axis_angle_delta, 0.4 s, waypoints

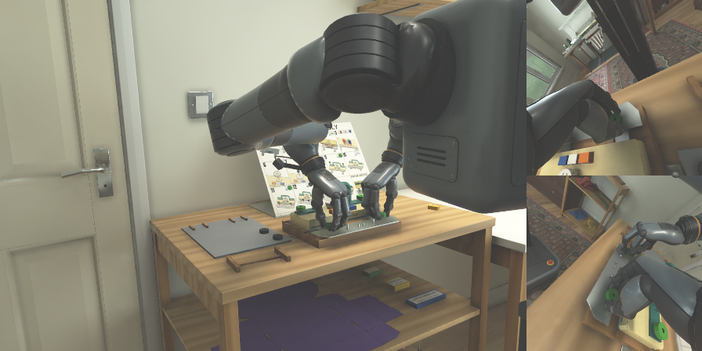R 555 -82 48, 0 -2 -100, -23 97 -2, 17, tips 16 28 123, 25 62 125, 6 62 124, -14 43 57. L 515 83 50, 1 0 -100, 86 51 1, 18, tips 17 -29 123, 25 -63 125, 6 -63 125, -14 -43 57. Base. Camera -394 467 356, 96 -23 -18, -24 -97 -4

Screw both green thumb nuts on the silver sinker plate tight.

right position: -0.1 0.0 -0.1; rotation: 0.02 0.00 -1.00 31.8; gripper: 0.2; thumb: 0.2 1.4 -0.4; index: -0.1 -1.0 -0.3; middle: 0.0 -0.6 -0.2; ring: 0.0 0.0 0.0
left position: 0.1 0.2 0.0; rotation: 0.07 0.01 -1.00 9.5; gripper: 0.2; thumb: 0.0 -1.4 -0.4; index: -0.1 0.9 -0.3; middle: 0.0 0.6 -0.2; ring: 0.0 0.0 0.0
